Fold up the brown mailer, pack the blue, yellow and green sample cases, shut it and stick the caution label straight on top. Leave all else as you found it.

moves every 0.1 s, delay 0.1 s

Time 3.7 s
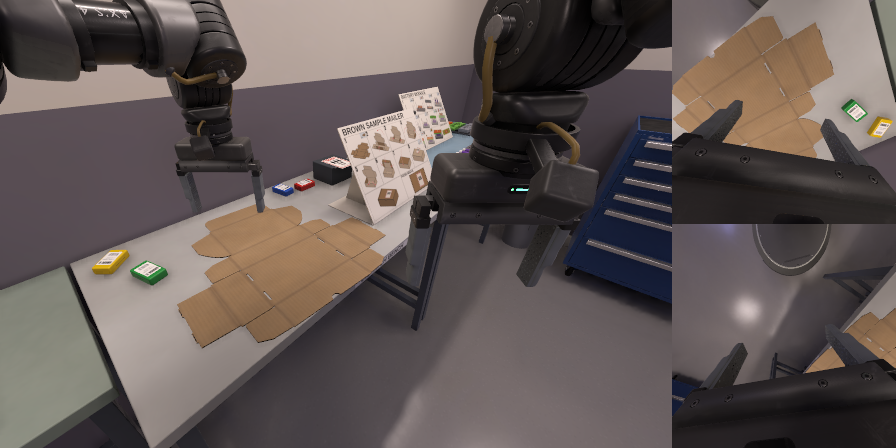C532 R537552306500600500400500500110e590470264 L450565366500600500400500500110e428496306 E500532

hold
R500499500 L500499500
R500495500e500495500 L500495500e500495500
R500490500e500490500 L500490500e500490500
R500485500e500484501 L500485500e499484500
R500481499e500480501 L500481499e499481500
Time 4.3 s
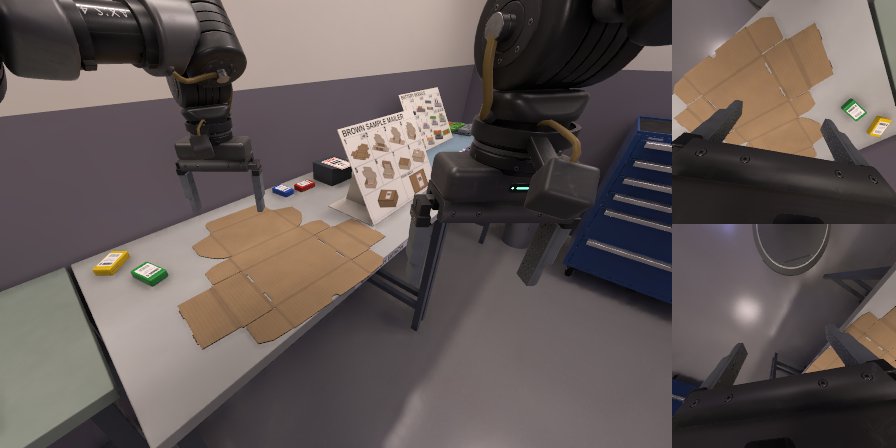C532 R537552306500600500400500500110e590470263 L450565366500600500400500500110e428496306 E500532

R500476500e500477499 L500476500e501477500
R500472500e499476497 L500471500e503475499
R500472500e499476497 L500472500e503475499
R500473499e500476498 L500473499e502476499
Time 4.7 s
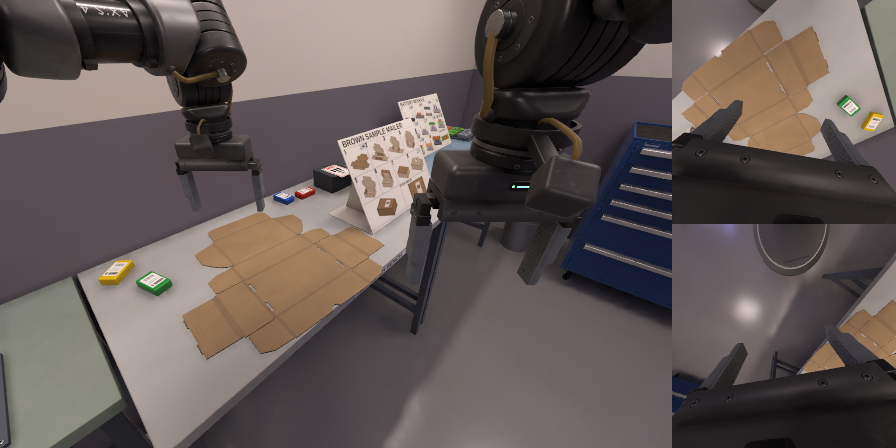C532 R537551306500600500400500500110e590470263 L451564366500600500400500500110e429496306 E500532

R500476499e500477500 L500476500e501477500
R500476500e500477500 L500476500e501476500
R500478500e500477501 L500478500e500477500
R500477500e500477500 L500477500e500477500
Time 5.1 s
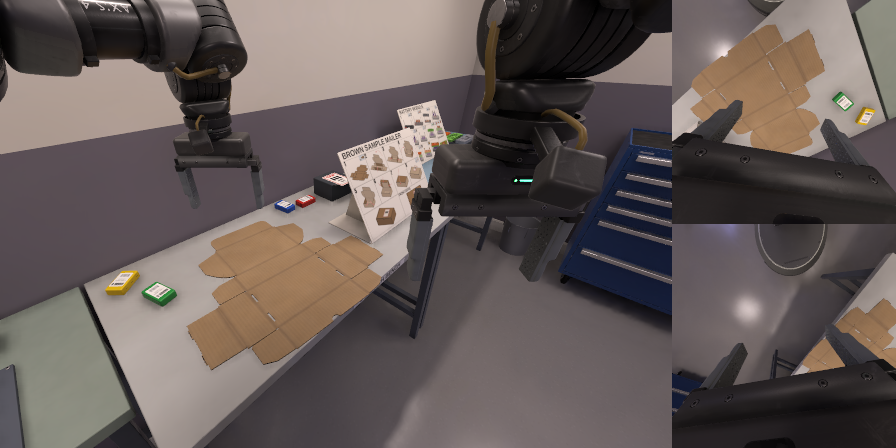C532 R537550306500600500400500500110e590470263 L450563366500600500400500500110e429495306 E500532

R500478500e500477501 L500477500e499477500
R500477500e500477500 L500476500e500477500
R500477500e500477500 L500477499e499477500
R500478500e500477500 L500478500e499477500
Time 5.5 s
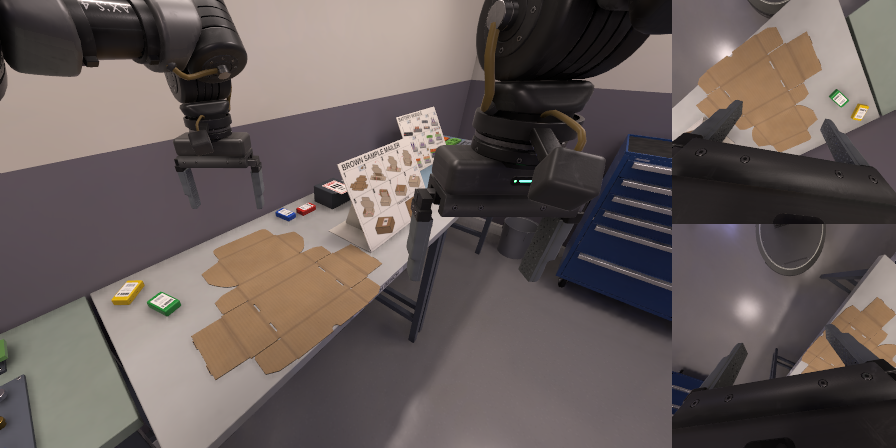C532 R537550306500600500400500500110e590470263 L450563366500600500400500500110e429495306 E500532

R500477500e500477500 L500478500e499477500
R500478499e500477501 L500478500e500477500
R500476500e500477500 L500477500e500477500
R500477500e500477500 L500476500e500477500
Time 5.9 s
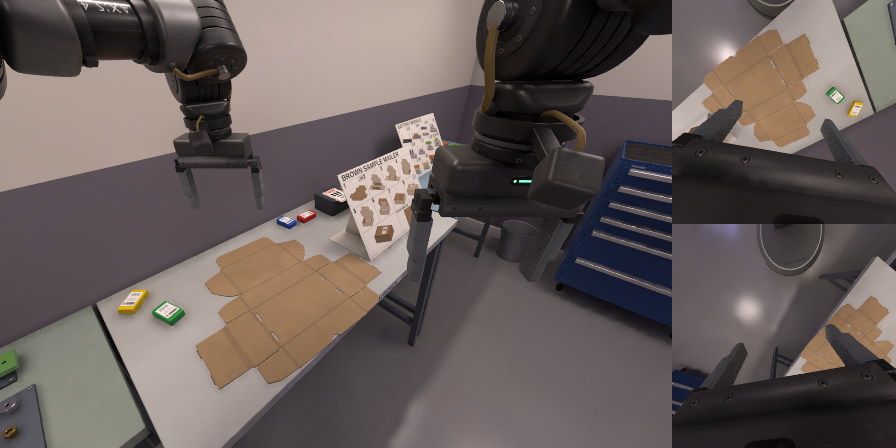C532 R537550306500600500400500500110e590470263 L450563366500600500400500500110e429495306 E500532

R500476500e500476500 L500476500e500477500
R500477499e500476500 L500477500e500477500
R500476500e500477500 L500477499e500477500
R500477500e500477500 L500477500e500477500
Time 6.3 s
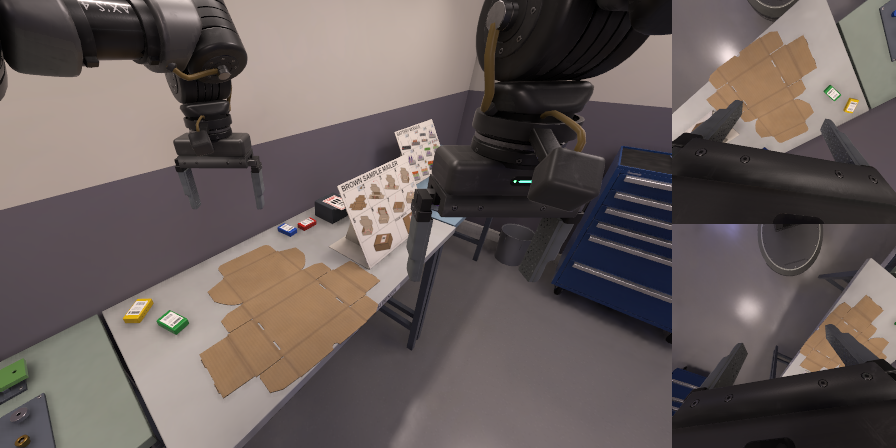C532 R537550306500600500400500500110e590470263 L450563366500600500400500500110e429495306 E500532

R500477500e500477500 L500476500e500477500
R500478499e500477500 L500477500e500477500
R500478500e500477501 L500478499e499477500
R500479500e500477501 L500479500e498477501
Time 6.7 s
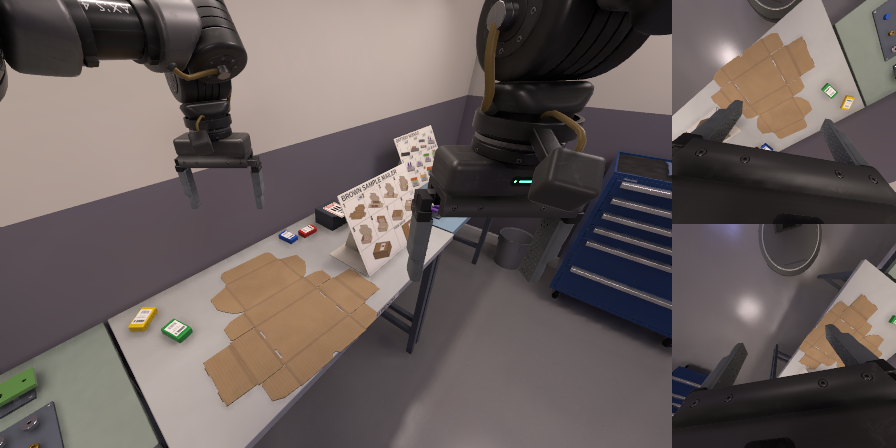C532 R537550306500600500400500500110e590470263 L450563366500600500400500500110e429495306 E500532

R500482500e501478503 L500482500e496479502
R500486500e501483503 L500487500e496484502
R500491500e501490502 L500492500e498490501
hold
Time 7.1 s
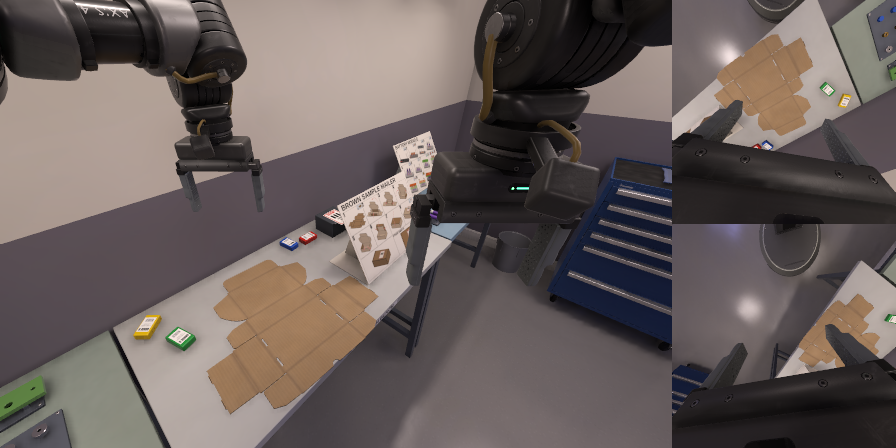C532 R537552306500600500400500500110e590470264 L450565366500600500400500500110e428496306 E500532

R500499500
hold
hold
hold
B500500496
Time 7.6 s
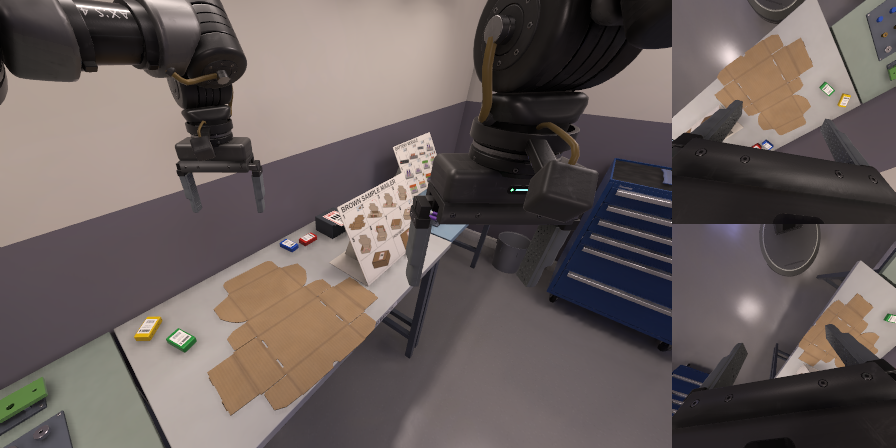C532 R537552306500600500400500500110e590470264 L451565366500600500400500500110e428496306 E500532

B500500486
B500500474
B500500462
R503500499 L504499500 B500500452
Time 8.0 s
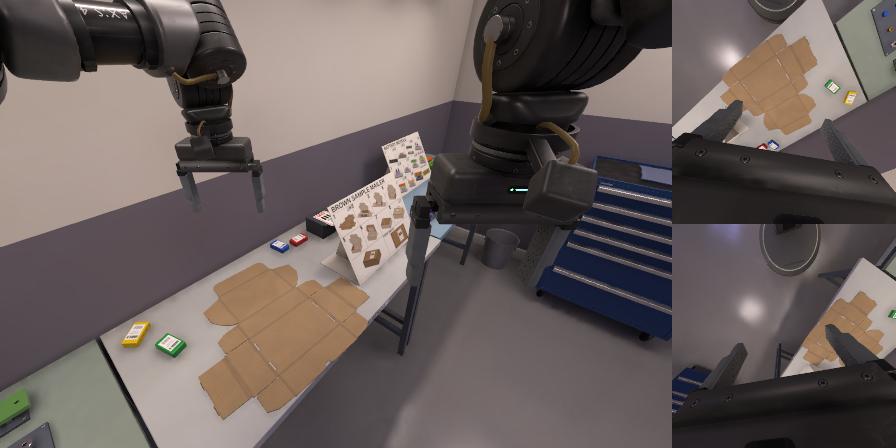C532 R537552306500600500400500500110e590470265 L451565366500600500400500500110e428496305 E500532

R503500499 B500500442
B500500435
B500500428
B500500424
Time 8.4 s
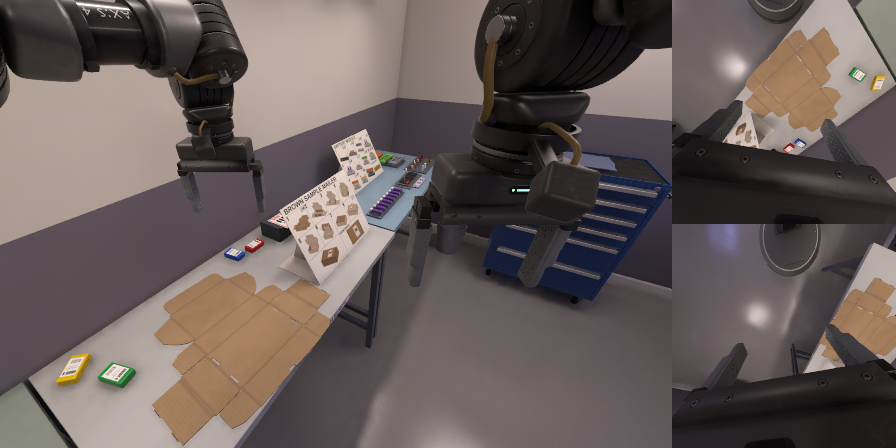C532 R537552306500600500400500500110e589470266 L451565366500600500400500500110e426496304 E500532

R501499499 B500500421
L501499500 B500500420
B500500420
B500500422
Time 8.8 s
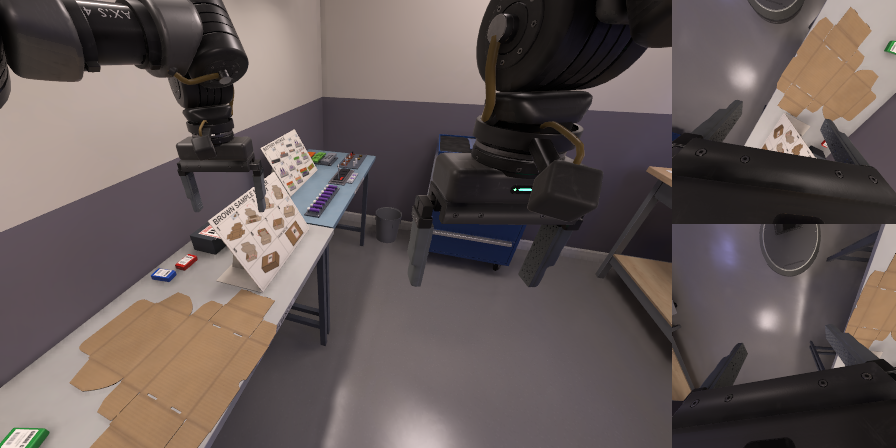C532 R537552306500600500400500500110e589470266 L451565366500600500400500500110e426496304 E500532

B500500425
B500500433
B500500440
R498500500 L498500499 B500500449
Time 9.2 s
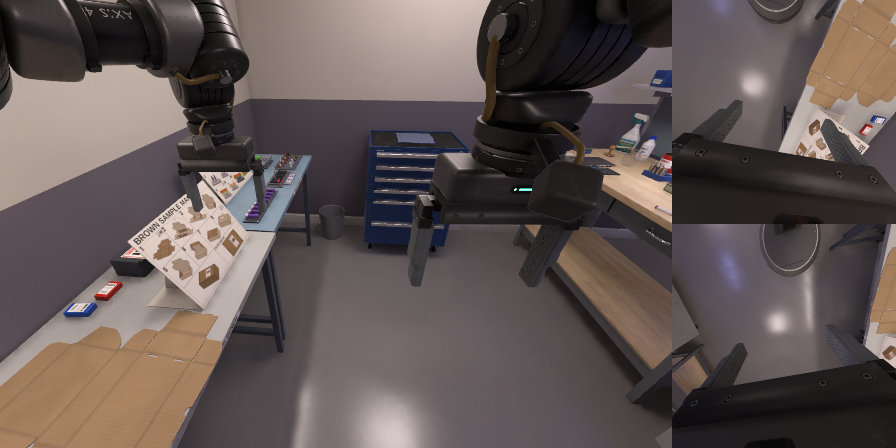C532 R537552306500600500400500500110e589470265 L451565366500600500400500500110e427496305 E500532

B500500458
B500500470
L498500500 B500500482
B501500493
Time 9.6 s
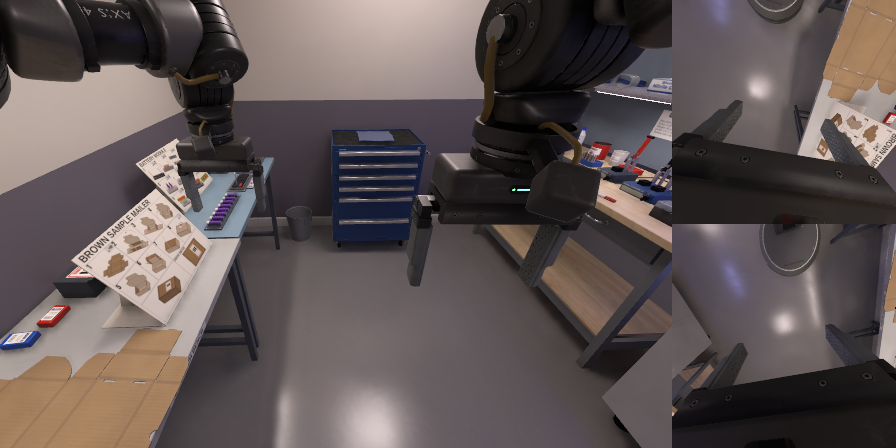C532 R537552306500600500400500500110e590470264 L451565366500600500400500500110e428496306 E500532

R497500500 L497500499 B507500504
B518500513
R498500503 B530501522
L499503506 B542501529
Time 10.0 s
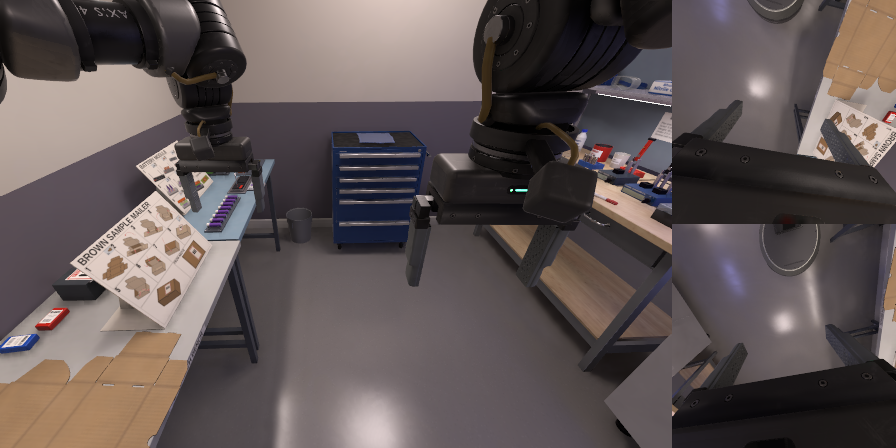C532 R537552307500600500400500500110e590471264 L450564367500600501400500500110e428496307 E500532

B552502534
L499503505 B559502538
B563502542
R498500500 B566503543
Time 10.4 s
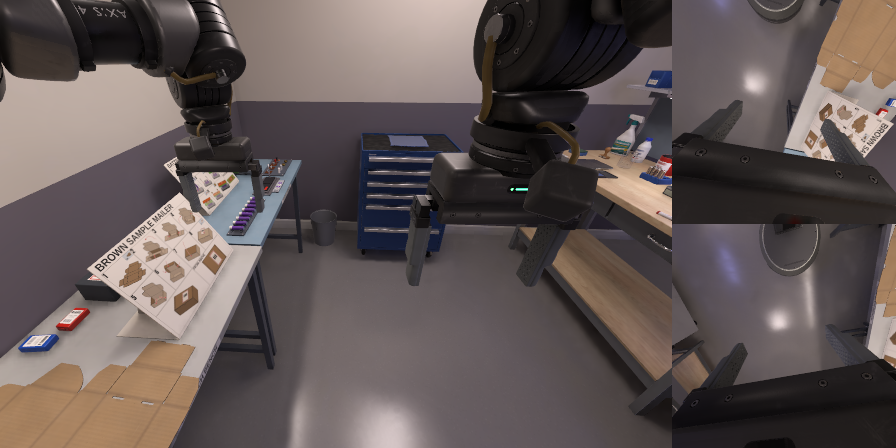C532 R537552306500600500400500500110e590470259 L450565366500600500400500500110e429496303 E500532

L498499499 B565503544
B563503542
B557502537
B550502532
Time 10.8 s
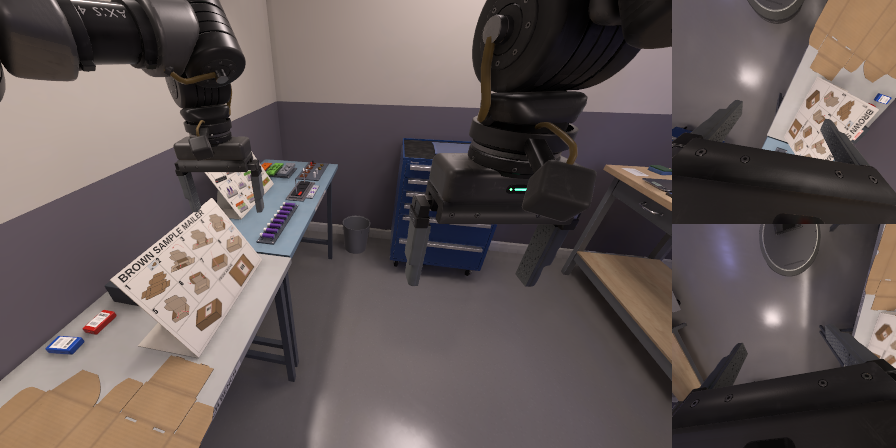C532 R537552306500600500400500500110e591470259 L450565366500600500400500500110e429496303 E500532

B541501526
B530501520
L501497495 B517500512
R501498494 L502497495 B507500506
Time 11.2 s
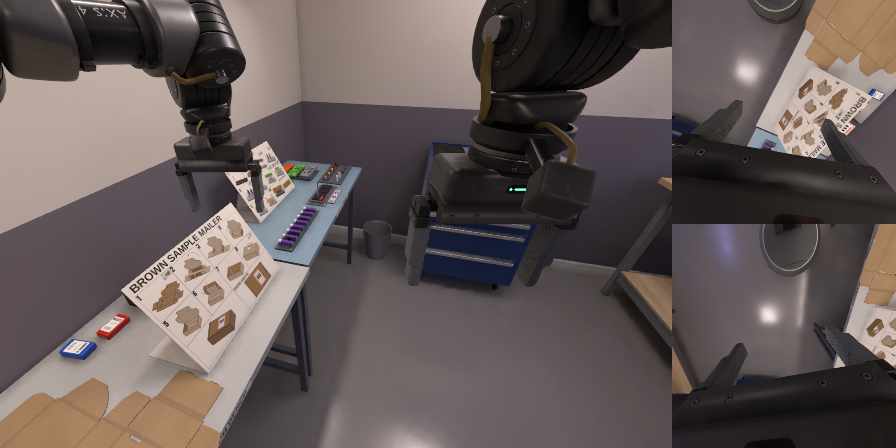C532 R537552306500600499400500500110e590470261 L450565366500600499400500500110e428496304 E500532

B502500507
B501500515
B502500525
L497502502 B503500533
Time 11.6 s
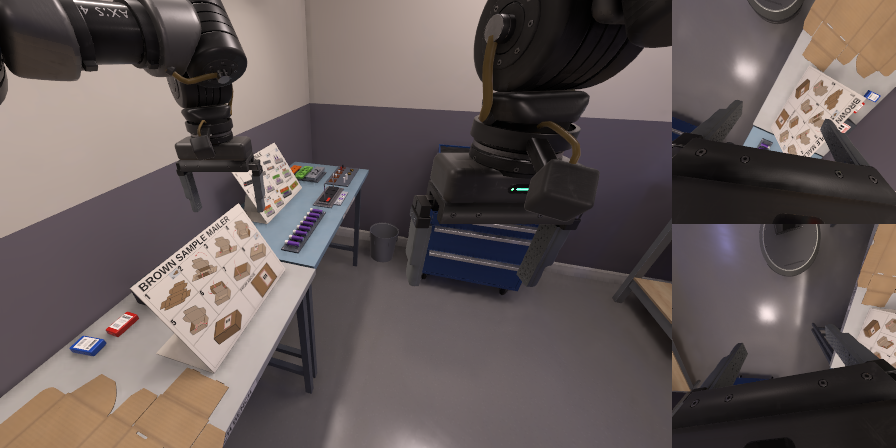C532 R537552306500600500400500500110e590470264 L450564366500600500400500500110e428496308 E500532

R496501504 B504500541
L496501501 B505501549
B506501556
B507501561
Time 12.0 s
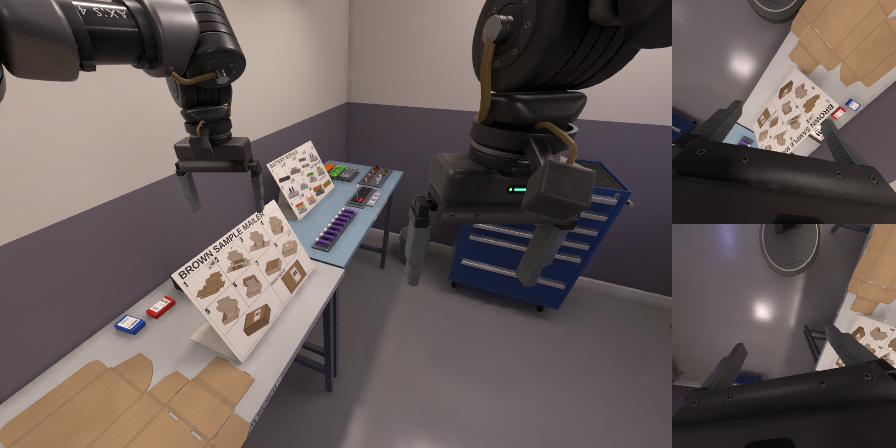C532 R537552306500600500400500500110e591470261 L450565366500600500400500500110e430496307 E500532

B507501567
B508501572
B508501577
L498501500 B509501581
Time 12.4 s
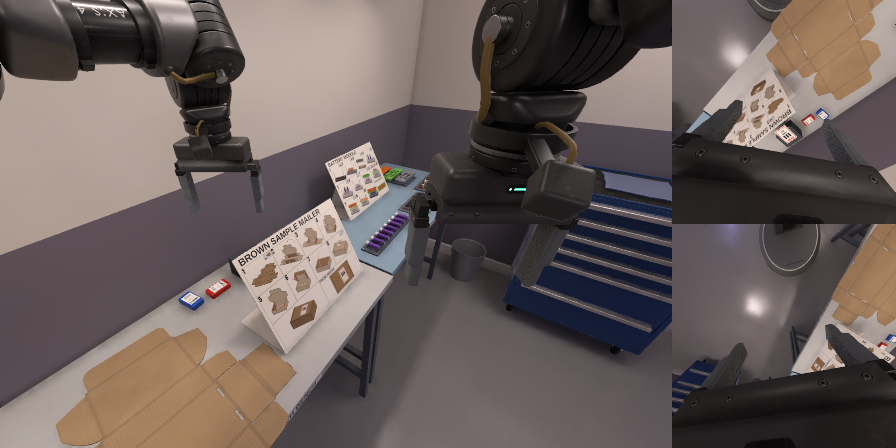C532 R537552307500600500400500500110e591470261 L450565366500600500400500500110e430496308 E500532

B509501582
B509501584
B509501584
B509501585
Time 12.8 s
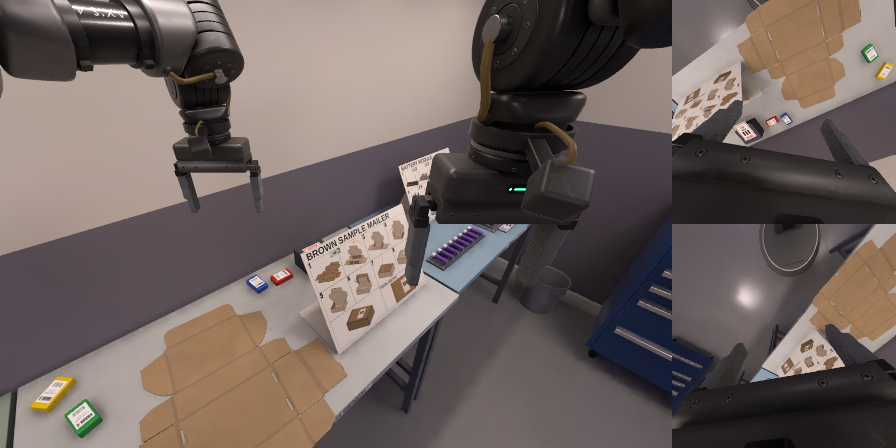C532 R537552306500600500400500500110e591470260 L450565366500600500400500500110e430496308 E500532

B509501582
B508501581
B508501578
B508501574
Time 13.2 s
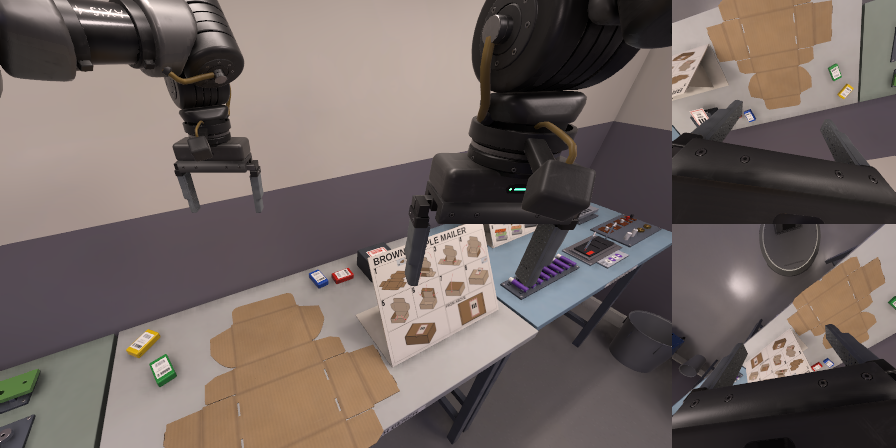C532 R537552306500600500400500500110e591470261 L450565366500600500400500500110e430496307 E500532

B508501569
B507501563
L501499500 B506501557
B505501549
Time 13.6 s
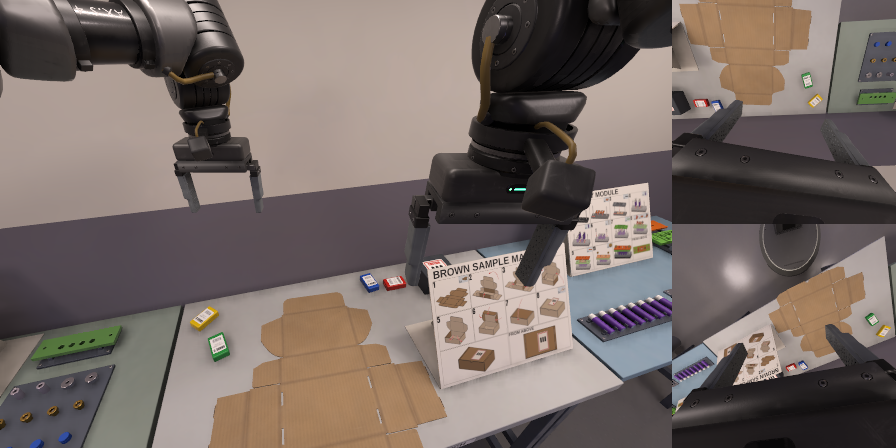C532 R537552306500600500400500500110e591470262 L450565366500600500400500500110e429496307 E500532

L502499499 B504501542
B503501534
B502501526
L501500500 B502501517
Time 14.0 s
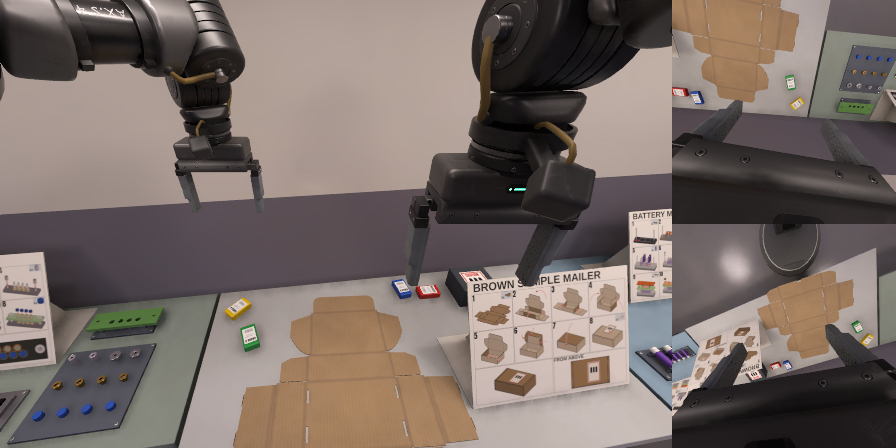C532 R537552306500600500400500500110e591470263 L450565366500600500400500500110e429496306 E500532

R502500499 L502500500 B501501508
hold
hold
hold
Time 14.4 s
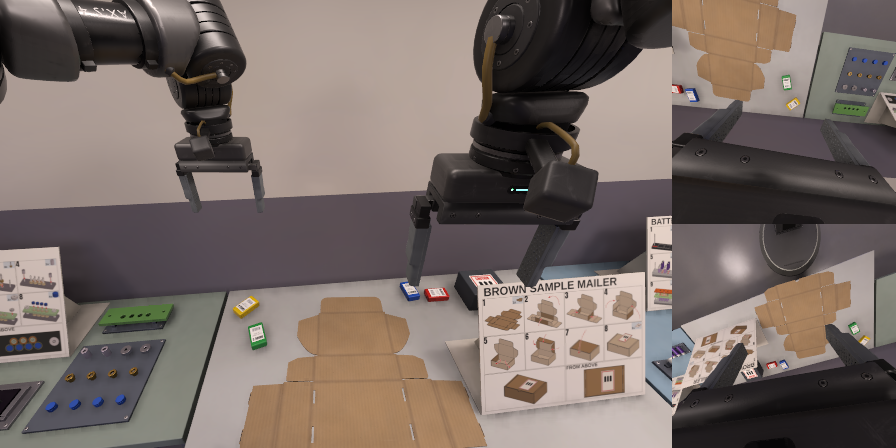C532 R537552306500600500400500500110e590470264 L450565366500600500400500500110e428496306 E500532

hold
hold
hold
hold
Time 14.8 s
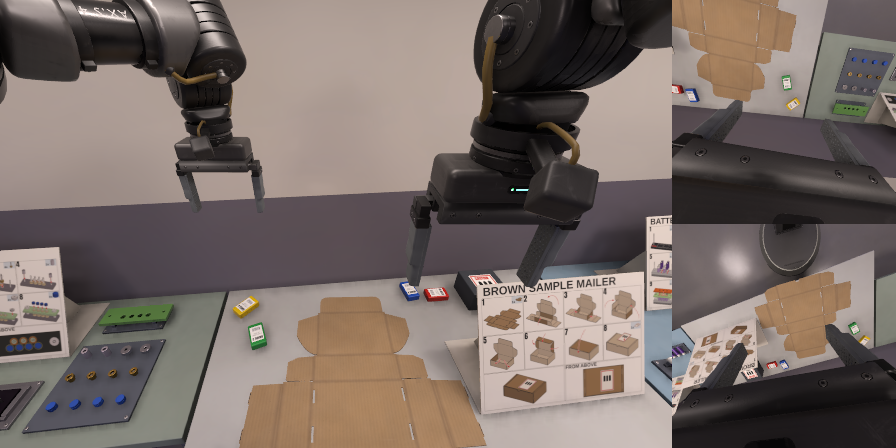C532 R537552306500600500400500500110e590470264 L450565366500600500400500500110e428496306 E500532

hold
hold
hold
B500500500 E500501
E500514
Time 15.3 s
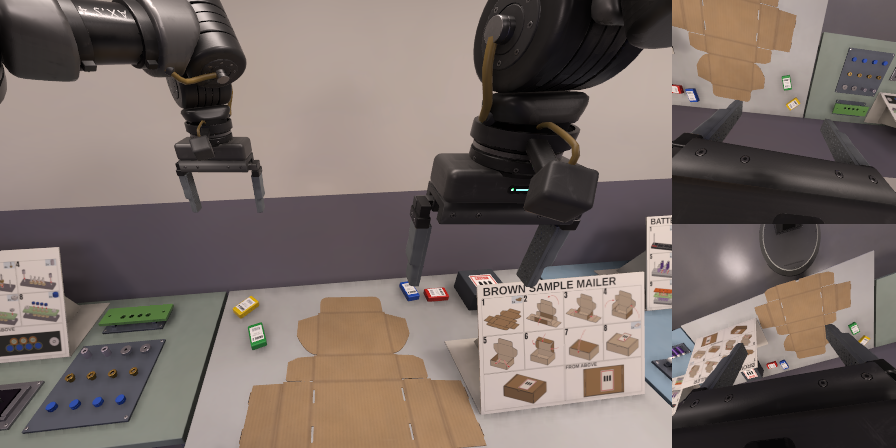C532 R537552306500600500400500500110e590470264 L450565366500600500400500500110e428496306 E500532

E499539
E499567
E498581
E499573
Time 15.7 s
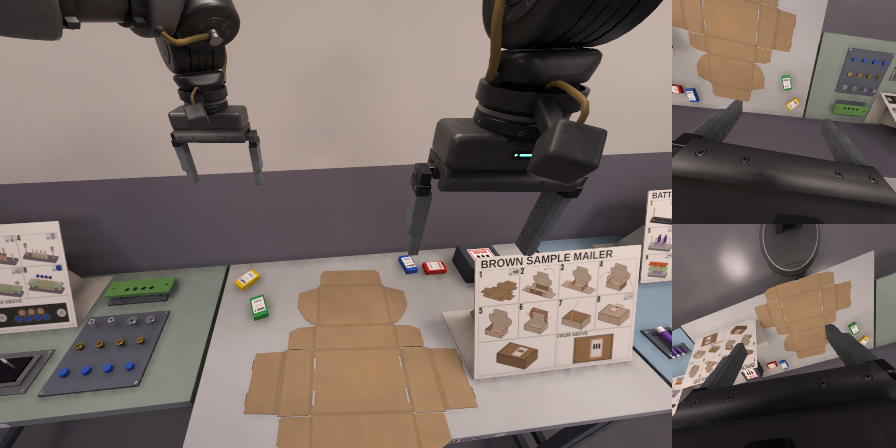C539 R537550308500600500400500500110e590468265 L450562367500600500400500500110e428494307 E500540

E499548
hold
hold
hold
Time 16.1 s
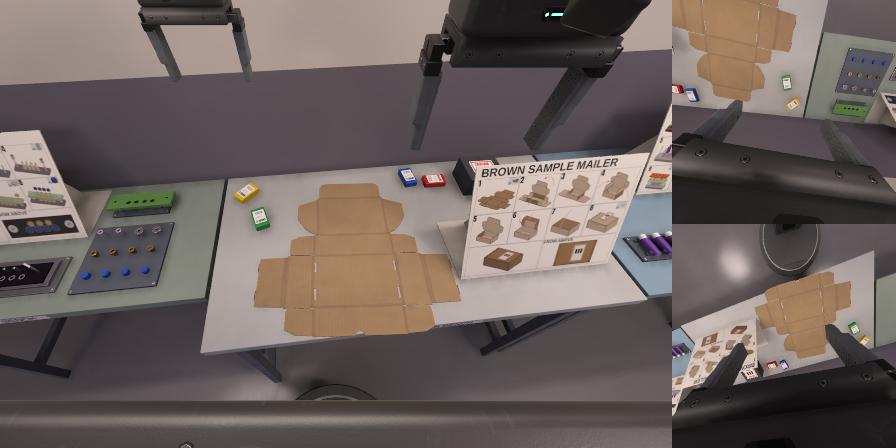C553 R536545311500600500400500500110e590463269 L449558370500600500400500499110e427489310 E500554

hold
hold
hold
R493521498500509500470e505511524 L509518497502508498460
R487541497500517500500e506522547 L519536493505517495460
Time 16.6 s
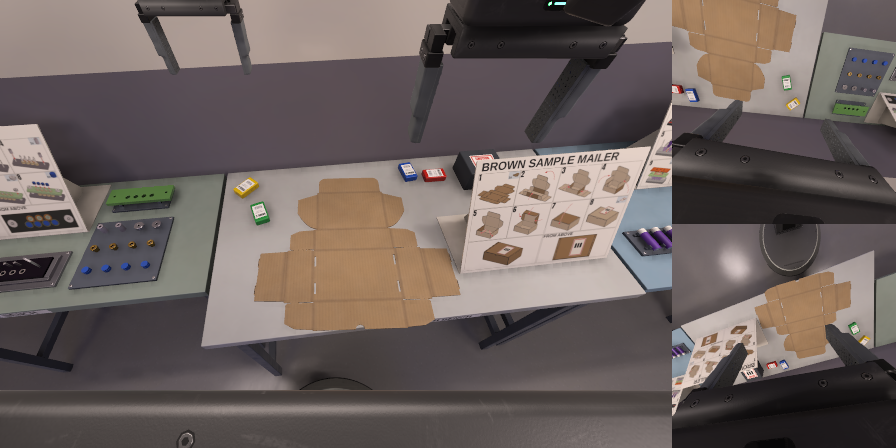C554 R536545311500600500400500500110e590463269 L449558370500600500400500500110e427489310 E500554

R483555498500522501500e500526554 L525548492507522493460
R482555500501523501500 L526548493507523493460
R482555498501524501500 L526548492507523493472
R483554495501524501500 L527547490507523493500
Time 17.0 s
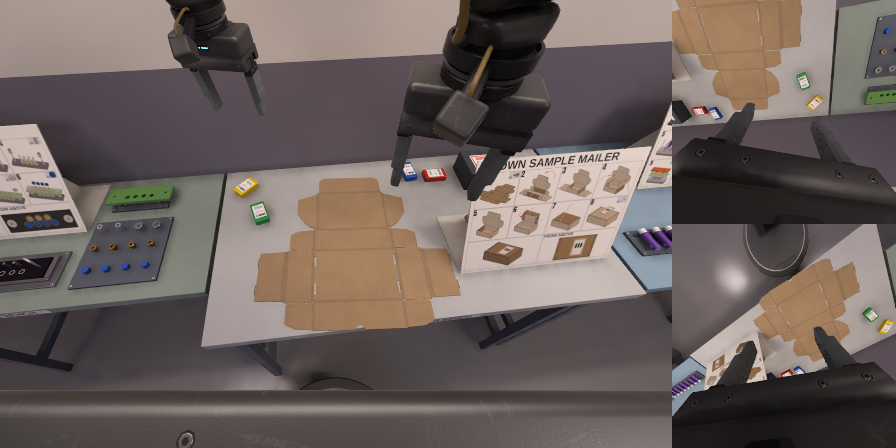C554 R530565310500600500404500529080e589471286 L459576367508599507404506528072e415495312 E500554

R484554494501523501500e471521537 L527546489507523493500e484527511
R484555496501523501500e467523536 L527547490507523493500e488527512
R483555497501523501500e464526535 L526548491507523493500e491529513
R483555498501523501500e462530534 L525548492506523493500e494532514
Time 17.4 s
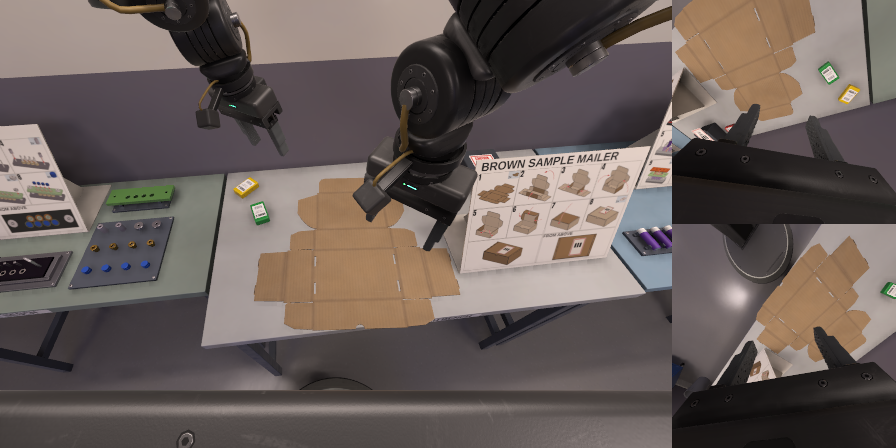C554 R523587309499600502418498557080e578479301 L469594363520597512418510557065e408506317 E500554

R483554497501523501500e461534533 L525548492506523493500e497534514
R483554497501523501500e460538531 L526548491507523493500e499535514
R483554496501524501500e460542528 L527548490507523493500e501537514
R484554497501523501500e461544525 L526547491507523493500e504538513
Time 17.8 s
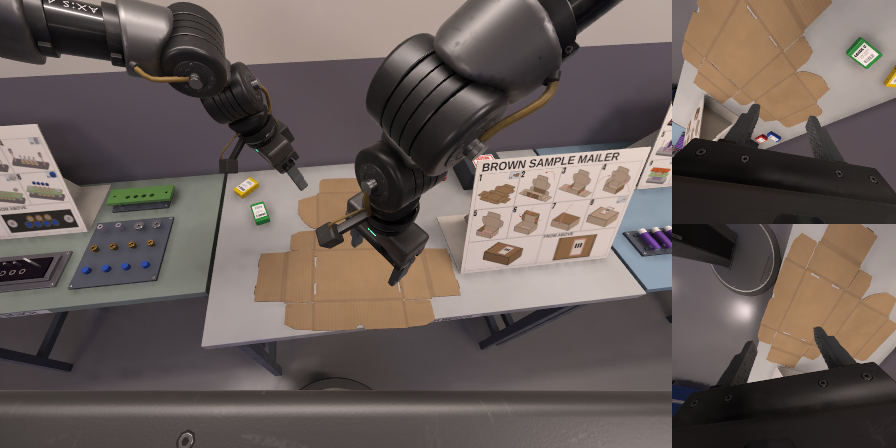C554 R517608307499600503440497580080e562493314 L479612360532594512440511579065e408519322 E500554

R483555496501523501500e462547522 L526548492507523493500e506539512
R483555497501523501500e469556522 L526548492507522493500e508540512
R483554497501523501500e477564522 L525548491507522493500e510541510
R484553497502523501500e485572521 L525547491507522493500e513541509
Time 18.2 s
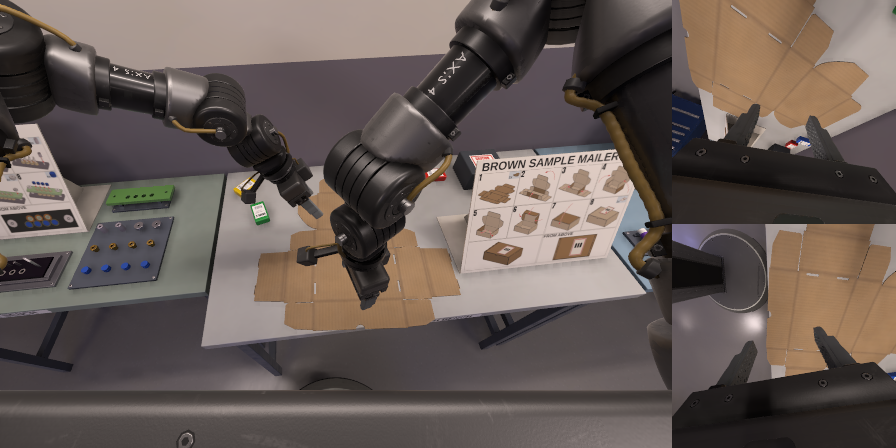C554 R510630306500600504468496595080e548511323 L490631357544590508468507594065e410533327 E500554

R486550497502521501500e491574517 L524545492506521494500
R487543497501518501500e493562510 L521538493506518495500e511538506
R492526498501511501500e496536504 L513524496504512496500
R497511499501505500500
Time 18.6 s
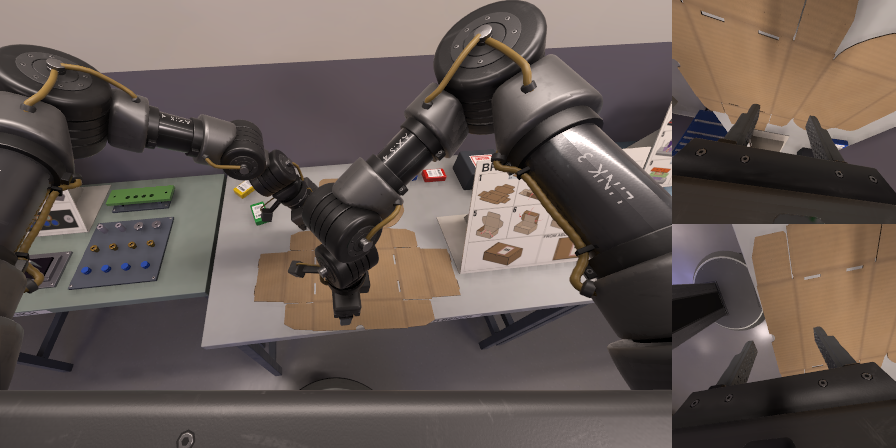C554 R504648305500600505494495600080e543538330 L498647354552585503494501600065e415548330 E500554

hold
R500499499
hold
L501500500
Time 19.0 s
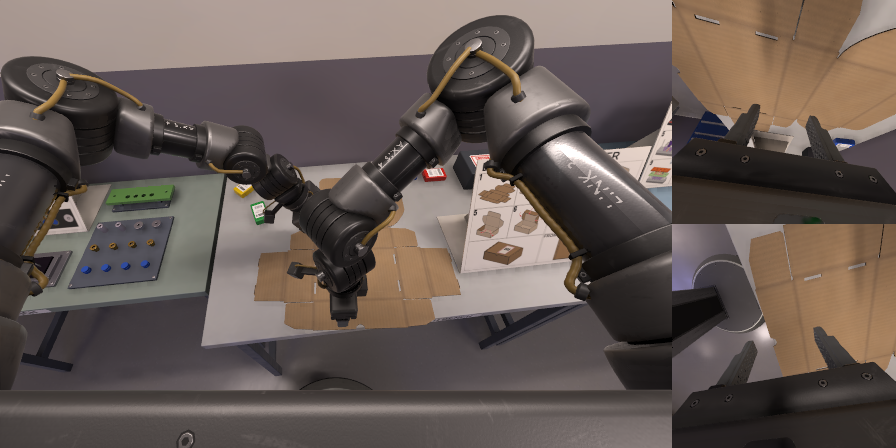C554 R504649305500600506496494600080e542542330 L499648354553585502496500600065e416552331 E500554

hold
R500500501
hold
hold
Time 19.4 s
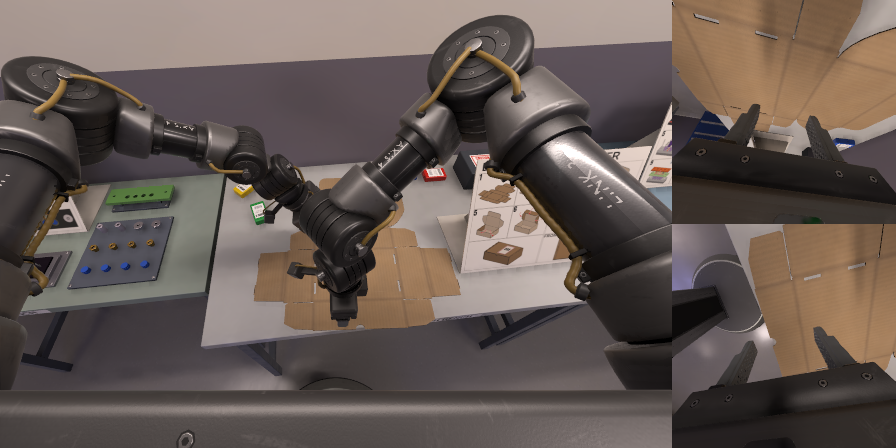C554 R504649305500600506496494600080e542542330 L499648354553585502496500600065e416552330 E500554

L501500500
hold
hold
L500519499
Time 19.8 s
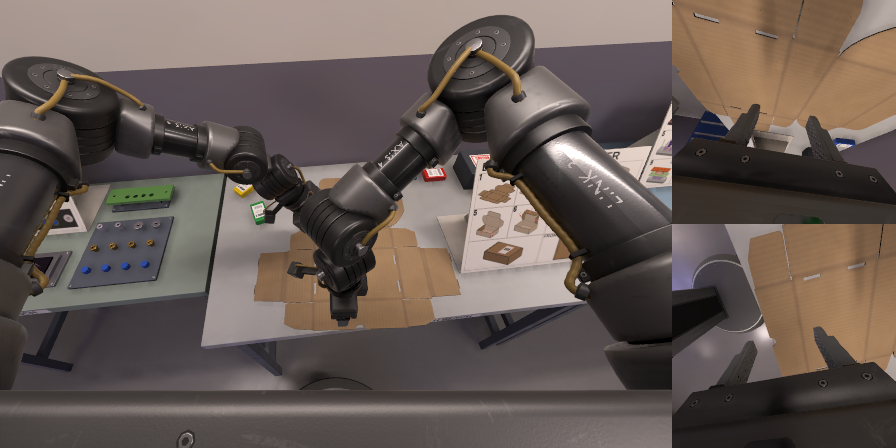C554 R504649305500600506496494600080e542542330 L499648354553585502496500600065e416552330 E500554

L501538499
L501548499e508542498
L501543501e506538496
L500532500e505528496
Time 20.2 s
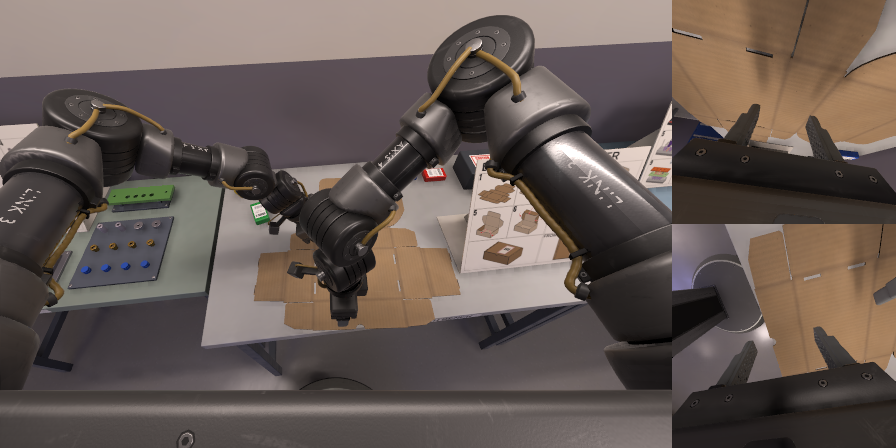C554 R504649305500600506496494600080e542542330 L499661354553585502497500600065e418561330 E500554

L500522499e504518497
L500513499e502511498
L500510499
L500505500
